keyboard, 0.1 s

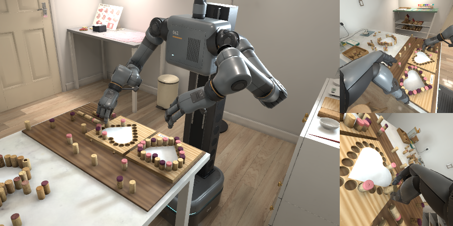R -259 605 1043, -26 97 1, -25 -5 -97, 9, tips 16 28 123, 25 64 125, 6 44 75, -13 40 66. L 77 394 738, -2 86 50, 97 -10 22, 96, tips 17 13 122, 29 -106 123, 6 -107 125, -18 -107 121. Base. Camera 675, 3 47 88, 100 -6 0

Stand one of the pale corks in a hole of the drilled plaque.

R> f5 x9 thumb 1 10 -4 index -1 -10 -5 middle 0 0 -3 ring 0 0 -1
